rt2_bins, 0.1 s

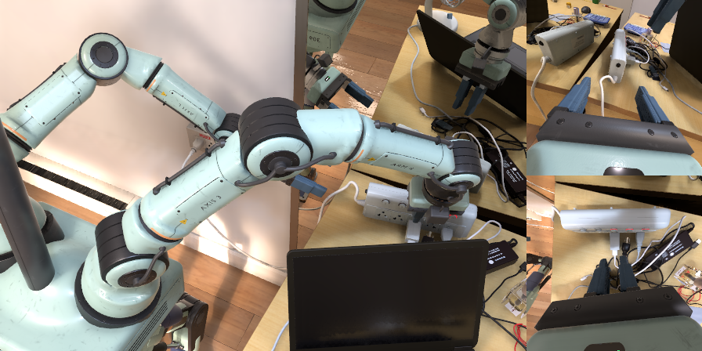R 282 -586 140, 25 9 -96, 33 -94 0, 21. L 340 -360 81, 15 -93 -34, -99 -16 0, 80. Camera -372 -586 973, 56 30 -77, 44 -90 -2

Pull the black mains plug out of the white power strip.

1 128 128 128 128 128 128 198 128 128 128 128 128 128 37
